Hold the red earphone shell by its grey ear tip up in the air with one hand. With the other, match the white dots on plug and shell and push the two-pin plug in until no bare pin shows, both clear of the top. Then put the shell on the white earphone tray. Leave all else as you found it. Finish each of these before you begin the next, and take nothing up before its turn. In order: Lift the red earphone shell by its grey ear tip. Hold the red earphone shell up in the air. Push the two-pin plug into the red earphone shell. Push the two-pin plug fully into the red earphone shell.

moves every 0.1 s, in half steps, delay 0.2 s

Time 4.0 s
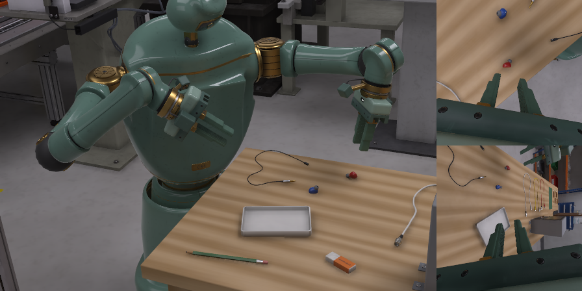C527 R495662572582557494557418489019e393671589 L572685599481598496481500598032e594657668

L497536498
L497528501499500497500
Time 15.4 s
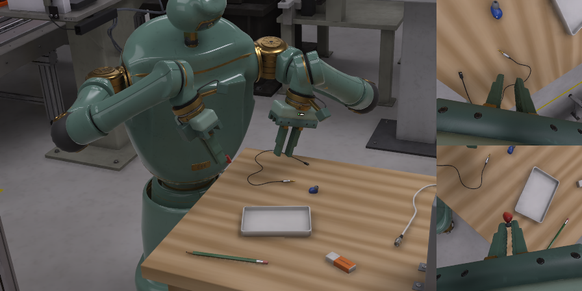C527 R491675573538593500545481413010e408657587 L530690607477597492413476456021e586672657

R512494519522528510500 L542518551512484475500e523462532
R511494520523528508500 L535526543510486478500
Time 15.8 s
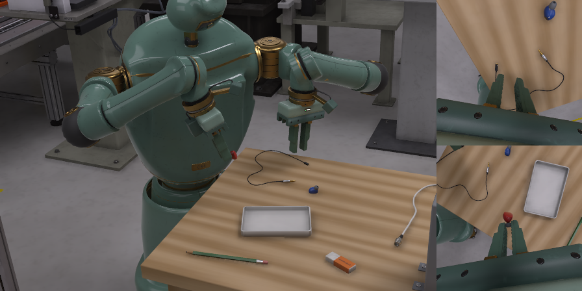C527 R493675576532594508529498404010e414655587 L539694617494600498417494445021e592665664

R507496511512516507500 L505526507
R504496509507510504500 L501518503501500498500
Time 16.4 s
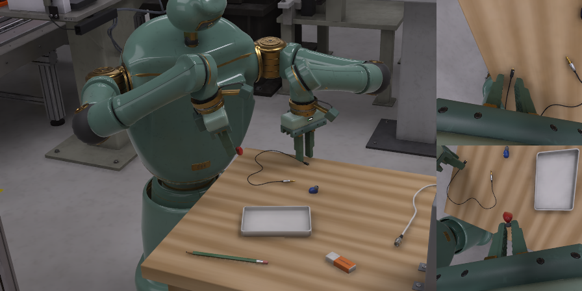C527 R496674579529595515513512402010e418654587 L541701620500600500418500442021e593668666

L498500499500498500500
L498504496500494500500
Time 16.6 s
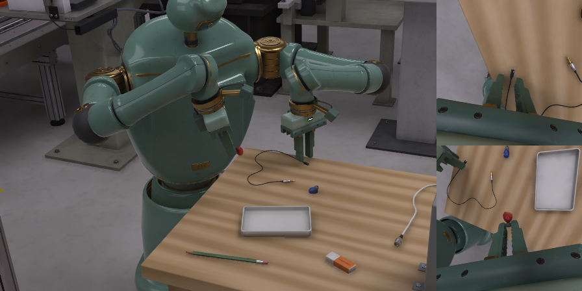C527 R496674579529595515513512402010e418654587 L541701620500600500418500442021e593668666

L497508494499492502500
L498506496499494502500
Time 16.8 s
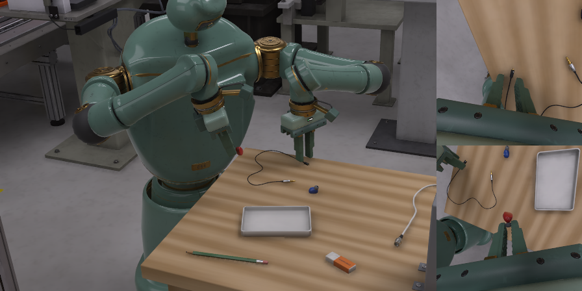C527 R496674579529595515513512402010e418654587 L541702619500600500419500441021e592668665

L500506500
L499506502
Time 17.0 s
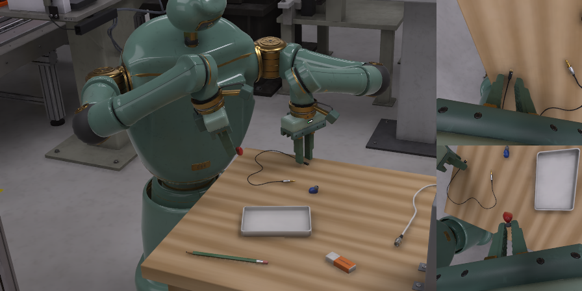C527 R496674579529595515513512402010e418654587 L541703619499600500421500439021e592669665

L499506502
L499506502
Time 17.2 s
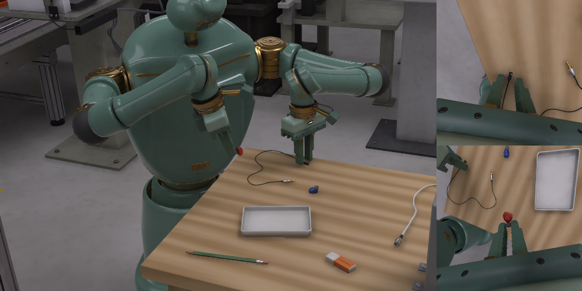C527 R496674579529595515513512402010e418654587 L541703619499600500421500439021e592670665

L500506500
L500506500
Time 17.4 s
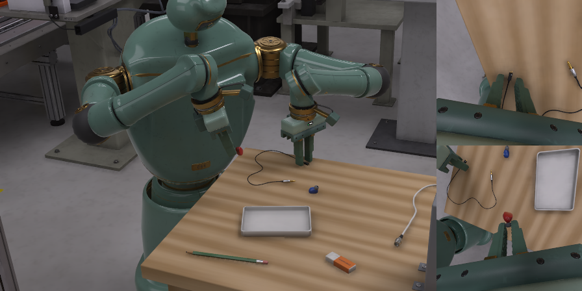C527 R496674579529595515513512402010e418654587 L541704619499600500421500439021e592670665

L499498502
hold
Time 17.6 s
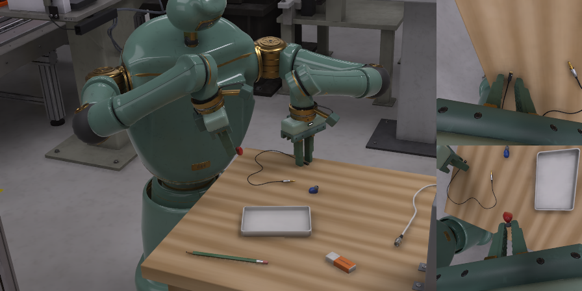C527 R495674579529595515513512402010e418654587 L541704619499600500421499439021e592670665

hold
hold
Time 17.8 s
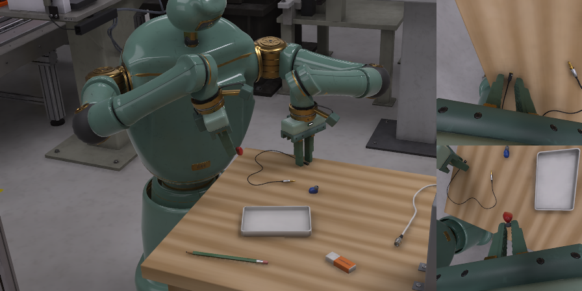C527 R496674579529595515513512402010e418654587 L541704619499600500421500439021e592670665

hold
L500500500
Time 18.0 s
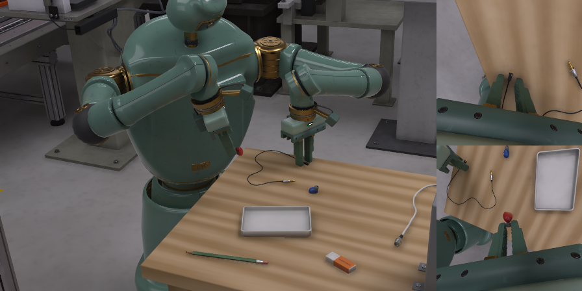C527 R496674579529595515513512402010e418654587 L541704619499600500421500439021e592670665

L500500500500500500479
hold
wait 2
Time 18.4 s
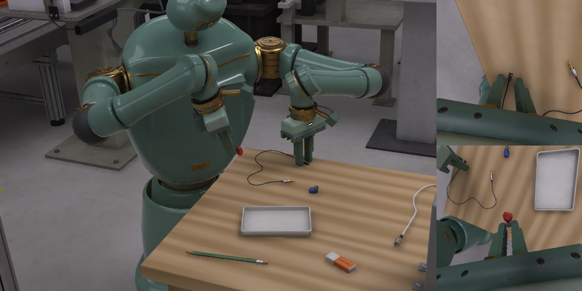C527 R495674579529595515513512402010e418654587 L541704619499600500421500439007e592670665

hold
hold
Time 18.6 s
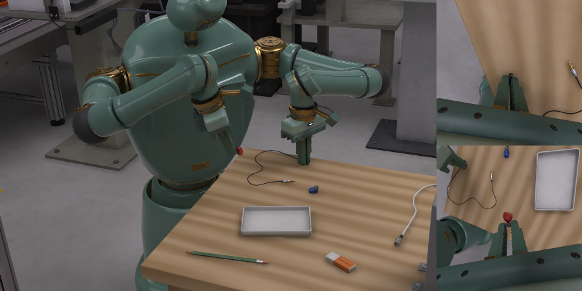C527 R496674579529595515513512402010e418654587 L541704619499600500421500439005e592670665

R501498503502504501500 L500492500
R504500505503508502500 L500484500
R508500507507514504500 L500470500498506496500
R511502509512520507500 L502458501497512494500e499452497
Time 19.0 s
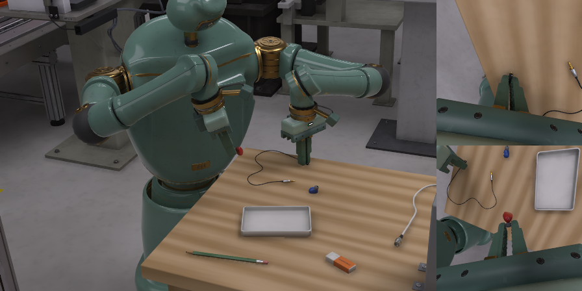C527 R496674579529595515511513401010e418654587 L541703619499600500421500439005e592669665

R515502511514526508500 L501452498494518490500e498442496
R516502512517530507500 L503456495493524487500
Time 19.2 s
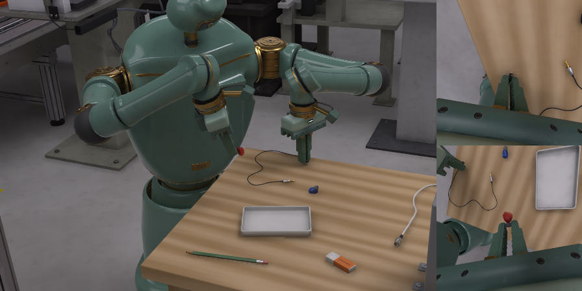C527 R497675580527594518503518402010e420654588 L541698619502600499418501442005e592664665

R518502513518532508500 L501468489493528484500
R519504511518530508500 L502480485491530483500
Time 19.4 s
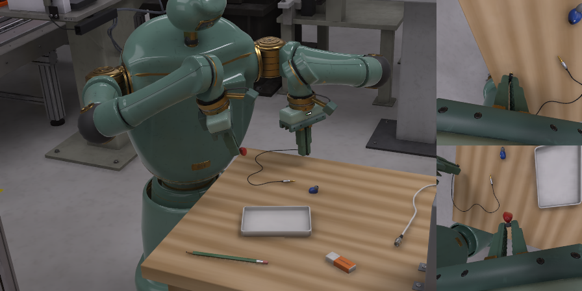C527 R499675581527594520494522403010e423655588 L541695618505600496415502447005e592659664

R521504512516530509500 L501486482489532482500
R518502513516530509500 L501490482489534482500
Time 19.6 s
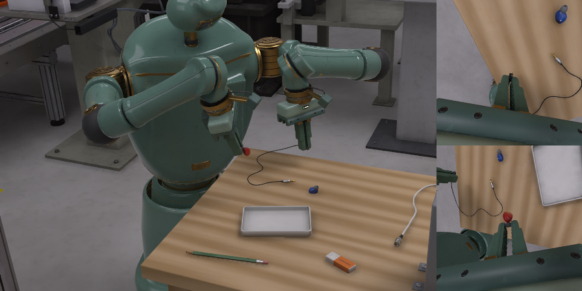C527 R501675582527594523482529406010e425655588 L541692617510599493410506457005e591655663

R518502513517532510500 L501494482489534482500
R519502511518532508500 L499494481488532484500
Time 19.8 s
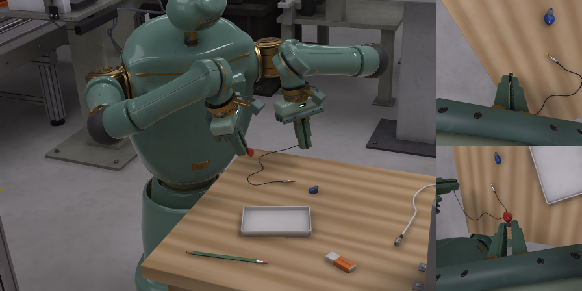C527 R503676583526593526471533410010e428656589 L542691615516598487406511467005e590653663

R519502511517530507500 L500492479488532484500
R518502513516530509500 L499492481491534483500
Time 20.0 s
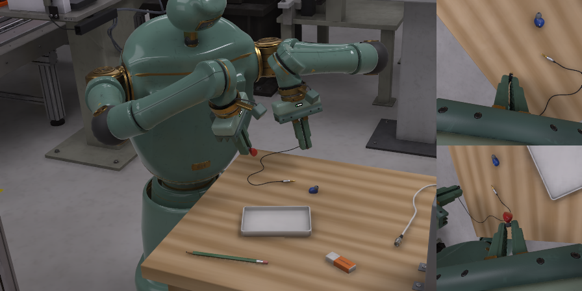C527 R505676584526592529459538417010e430657589 L542690613520596481404516479005e589651662

R518502513517530510500 L499492481491532483500
R518502513517530510500 L497494480489532482500
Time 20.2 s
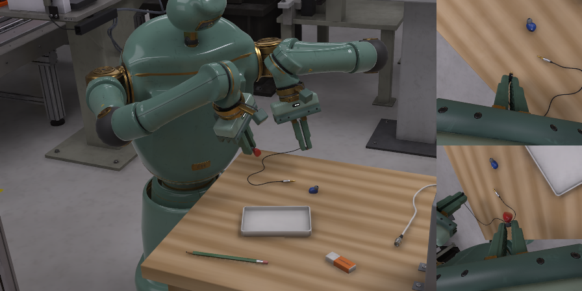C527 R507676585527591532449542425010e432658589 L542689610523594475403521490005e589650662

R519502511518532508500 L497492480489532482500
R521502512517530507500 L496492482491532483500
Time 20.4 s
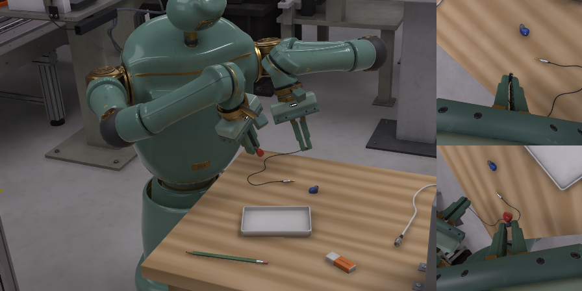C527 R510677586528589536437545437010e434659590 L542689607526591466404529504005e589648662

R521502512516530509500e519522506 L496492482490534485500
R519504511517532510500 L496494482488534484500
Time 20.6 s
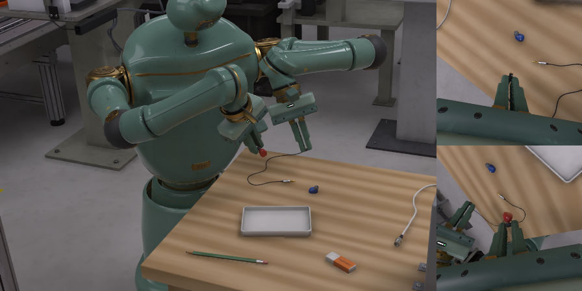C527 R511677587530588538431547445010e436661590 L541688606527588462407534511005e589647662

R519504511517532510500 L497492480489532482500
R519502511517530507500 L496492482489532482500
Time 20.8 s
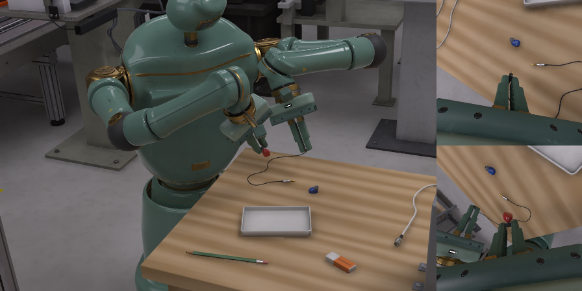C527 R514678588532586540422548460010e438663591 L541688603527584453412541524005e589648663

R517500510515528506500 L496492482489532482500
R516502509512524507500 L496494482490532485500
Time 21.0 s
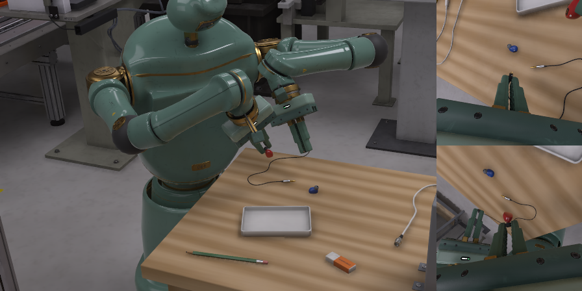C527 R516678589533585542417547469010e440665592 L541687601527581448417547530005e590647664

R511500509510516506500 L495492481490534485500
R506500506507510504500 L494492483489534482500
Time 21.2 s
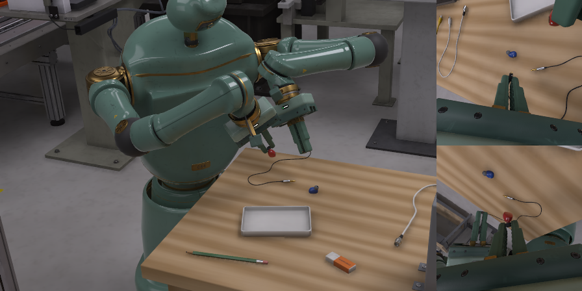C527 R518678590536583543414547481010e441667592 L541686599526577442424553538005e590648665

L494492483489532482500
L492492482491532483500
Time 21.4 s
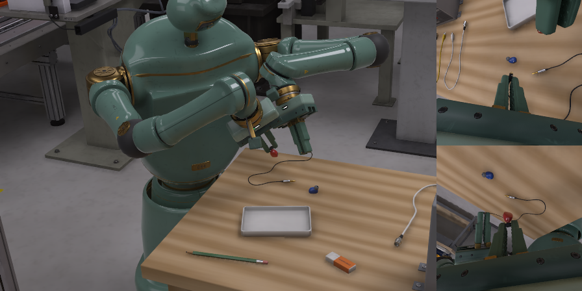C527 R519678591536582544412546487010e441667592 L540686597522574436433559545005e591648666

L492492482490534485500
L494492483488534484500
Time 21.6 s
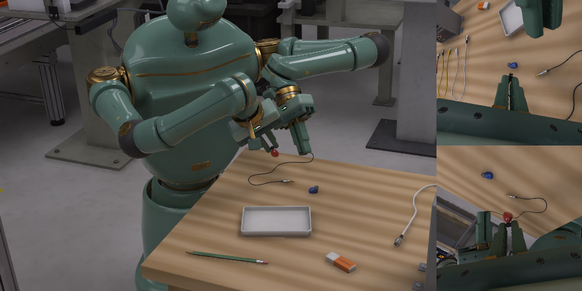C527 R519678591537582544412546488010e441667592 L539685594518569430445566551005e592649667

L493492484488532484500
L493492484491532483500
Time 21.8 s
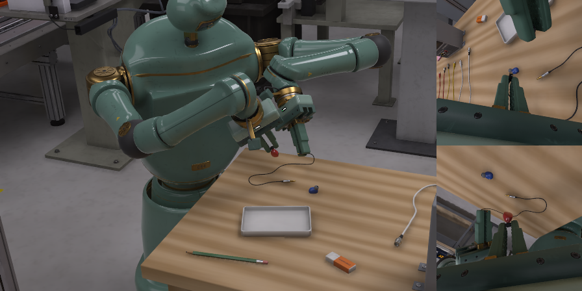C527 R519678591537582544412546488010e441667592 L539684592513565425456572554005e594651669

L494492483489534482500
L494492483488532484500
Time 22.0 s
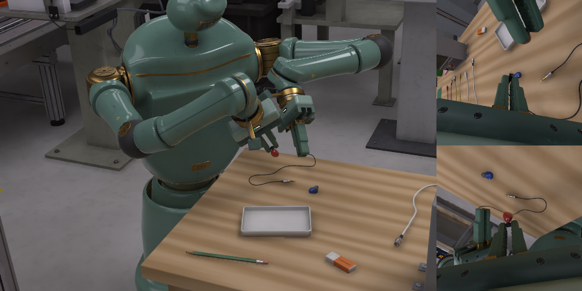C527 R519678591536582544412546488010e441667592 L538683591510562422465575556005e595652671

L493492484490532485500
L493492484491532483500
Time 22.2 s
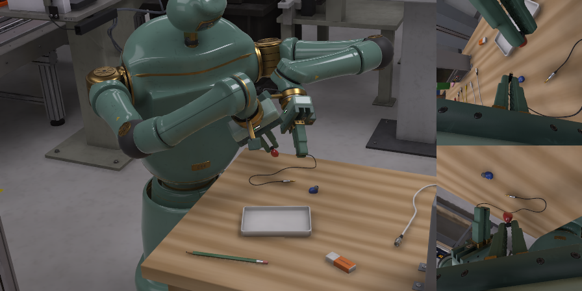C527 R519678590537582544412546488010e441667592 L538683589504559419477579556005e596654673

L490494485489534482500
L490494485488532484500
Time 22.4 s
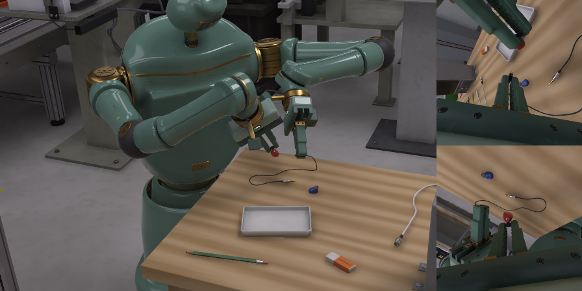C527 R519678591536582544412546488010e441667592 L537682586496555417492583555005e597655675

L488494489492528486500
L483494493493524487500
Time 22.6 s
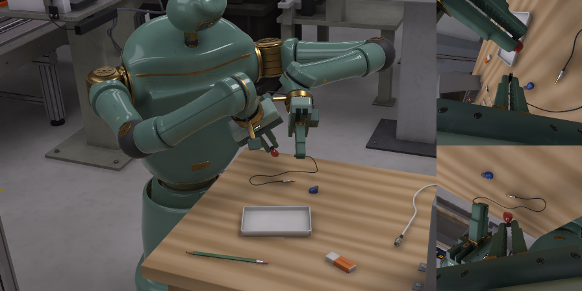C527 R519678591536582544412546488010e441667592 L536682585491553416501585553005e598656676

L480496498493518492500
L480498503496512495500
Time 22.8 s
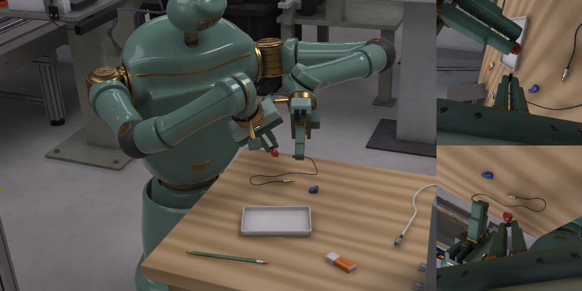C527 R519678591536582544412546488010e441667592 L534681584484551415512586549005e598656677

L482498504
L486498504
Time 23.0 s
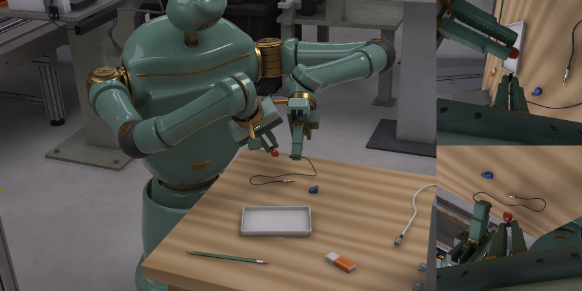C527 R519678590536582544412546488010e441667592 L532681584481549415516587547005e598657676

L492500502
hold
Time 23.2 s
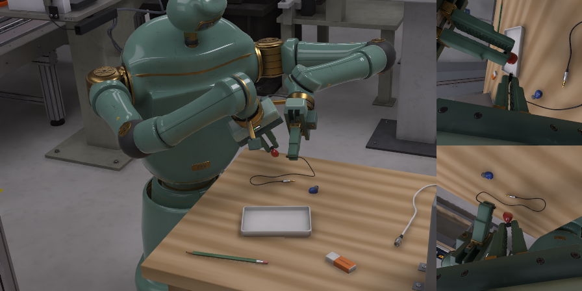C527 R519678591536582544412546488010e441667592 L531681584480549415517587547005e598656676

hold
hold
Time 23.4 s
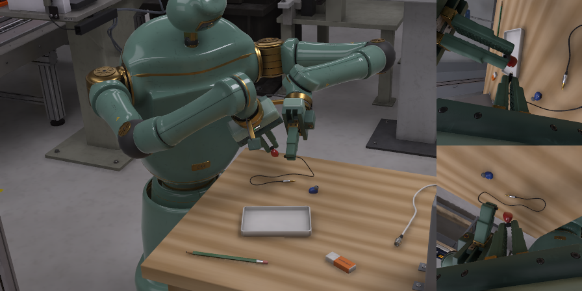C527 R519678591536582544412546488010e441667592 L530681584481549415517587547005e597657675

L499492502501498498500
L498488503504498498500
L493488505504498498500
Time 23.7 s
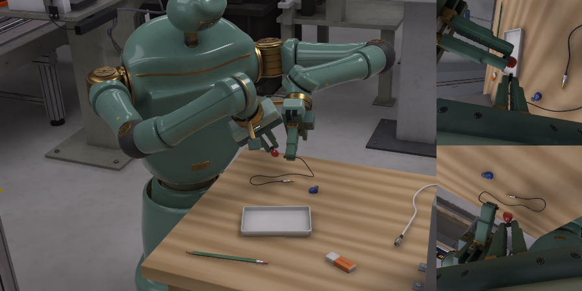C527 R519678591536582544412546488010e441667592 L530680584481550415517587547005e597656675

L491492504502500497500
L495496502501500498500
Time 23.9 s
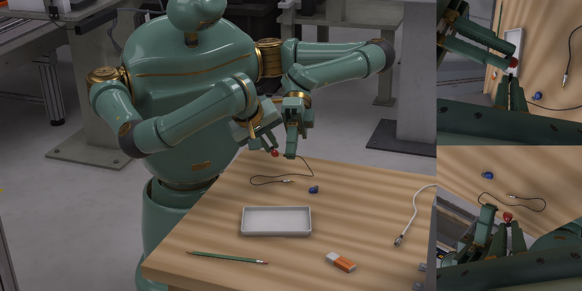C527 R519678591536582544412546488010e441667592 L530679584482551416517586549005e597655674

hold
L499498502
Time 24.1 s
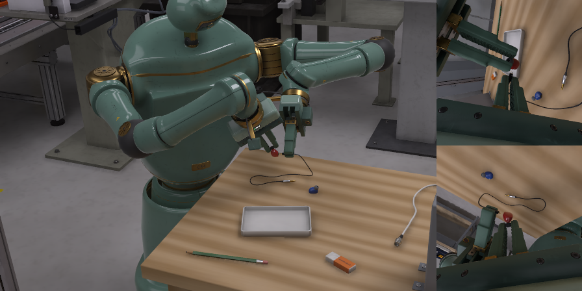C527 R519678591536582544412546488010e441667592 L529679585482552416518585549005e596654674

hold
hold
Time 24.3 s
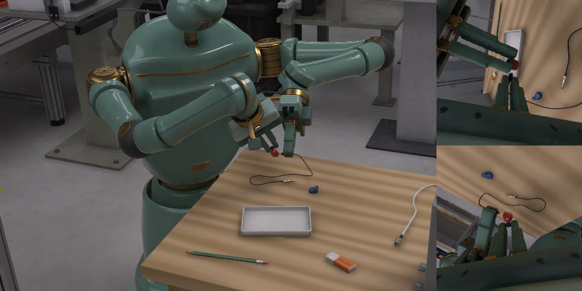C527 R519678591536582544412546488010e441667592 L529679585483552416518585549005e596654674

hold
L497500501
L496500502
L494498503
L494498503
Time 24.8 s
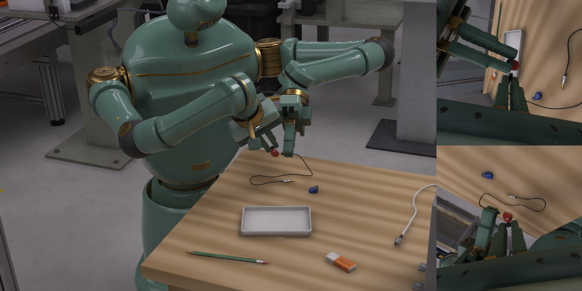C527 R519678591536582544412546488010e441667592 L529679585483552416518585549005e596654673

hold
hold
